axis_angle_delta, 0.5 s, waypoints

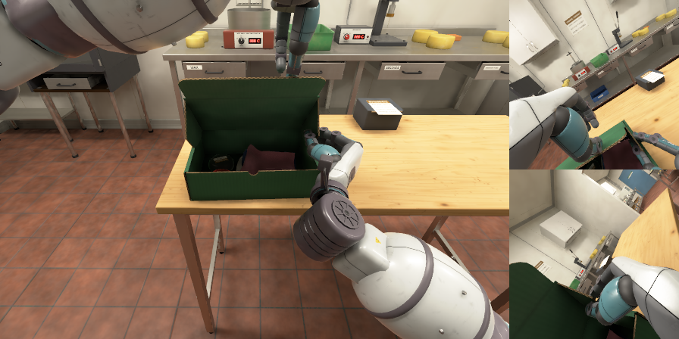R 763 -140 130, 93 37 0, 37 -93 0, 0, tips 24 45 153, 30 65 155, 6 66 154. L 742 -67 284, 17 0 -98, -98 0 -17, 21, tips 22 -39 152, 29 -79 153, 6 -82 154. Base. Head 0 37. Camera 262 0 413, 80 0 -61, 0 -100 0

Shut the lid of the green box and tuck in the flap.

right position: 0.0 0.1 0.0; rotation: 0.13 -0.35 0.93 0.4; gripper: 0.0; thumb: 0.0 1.1 -0.4; index: 0.0 -0.8 -0.3; middle: 0.0 -0.3 -0.1
left position: -0.2 0.8 2.4; rotation: -0.17 -0.97 0.18 0.1; gripper: 3.2; thumb: -0.1 0.7 0.2; index: 0.1 -0.6 0.2; middle: 0.0 -0.3 0.1
base: 0.0 0.0 0.0
